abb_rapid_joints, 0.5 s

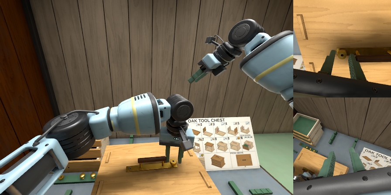R joints 117 12 -48 45 78 -89 -15, 662 -103 533, 46 51 -72, 75 -67 0, 34. L joints 110 5 -85 75 95 -97 -108, 484 -27 266, 0 0 -100, -2 100 0, 33. Torso joints 492. Base. Head 10 19. Camera 139 16 619, 93 16 -32, 17 -99 0
T_ROB_R: MoveAbsJ [117.3,12.3,-47.5,45.3,78.0,-88.8,-14.7], vmax, fine, tool0;
T_ROB_R: g_MoveTo 34.3;
T_ROB_L: MoveAbsJ [109.7,5.0,-84.6,75.5,94.6,-97.2,-107.7], vmax, fine, tool0;
T_ROB_L: g_MoveTo 32.5;
Set_torso [492.2];
Set_base [0.0,0.0,0.0];
Set_head [9.8,18.8];

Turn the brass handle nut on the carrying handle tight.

T_ROB_R: MoveAbsJ [117.1,12.3,-47.6,45.3,78.0,-88.8,-14.8], vmax, fine, tool0;
T_ROB_L: MoveAbsJ [110.5,5.3,-86.0,75.3,96.3,-95.8,-41.9], vmax, fine, tool0;
Set_base [-0.1,-0.2,0.0];
